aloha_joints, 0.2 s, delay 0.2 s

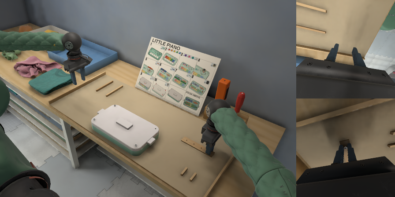R joints 102 59 -106 111 93 -83 -42, 726 -323 29, 0 0 -100, -100 -6 0, 13. L joints 114 73 -105 126 -80 92 -34, 593 378 129, 0 0 -100, -100 -6 0, 43. Torso joints 458. Camera 33 -596 802, 60 54 -59, 67 -74 1
[1.989, 1.274, -1.839, 2.198, -1.403, 1.604, -0.601, 0.39, 1.777, 1.021, -1.842, 1.931, 1.631, -1.444, -0.735, 0.12, 0.458]

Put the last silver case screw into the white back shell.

[1.989, 1.274, -1.839, 2.198, -1.403, 1.604, -0.601, 0.39, 1.775, 1.022, -1.840, 1.931, 1.634, -1.441, -0.736, 0.07, 0.458]
